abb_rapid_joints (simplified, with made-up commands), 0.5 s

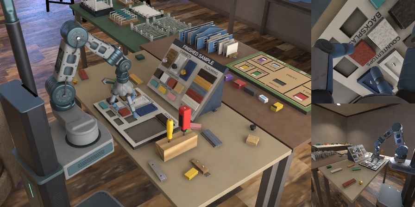R joints -85 99 15 126 -6 40 -1, 379 117 71, 1 7 -100, 99 -16 0, 54, tips 0 -36 157, 119 0 142, 0 36 157, -121 0 141. Torso joints 574. Base. Camera -508 -1091 1137, 55 60 -58, 73 -69 -1
MoveAbsJ [-85.4,99.4,14.8,126.0,-5.5,39.5,-1.1], v10, fine, tool0;
g_MoveTo 53.6;
Set_thumb [0.0,-36.4,157.3];
Set_index [119.5,0.0,142.3];
Set_middle [0.0,36.2,156.9];
Set_ring [-121.1,0.0,140.9];
Set_torso [574.5];
Set_base [0.0,0.0,0.0];

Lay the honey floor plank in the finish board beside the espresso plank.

MoveAbsJ [-85.6,94.3,18.5,117.9,-5.8,44.3,-7.4], v80, fine, tool0;
g_MoveTo 114.4;
Set_thumb [0.0,-69.7,157.4];
Set_index [123.1,0.0,138.4];
Set_middle [0.0,70.2,157.1];
Set_ring [-123.7,0.0,138.6];
Set_torso [575.6];
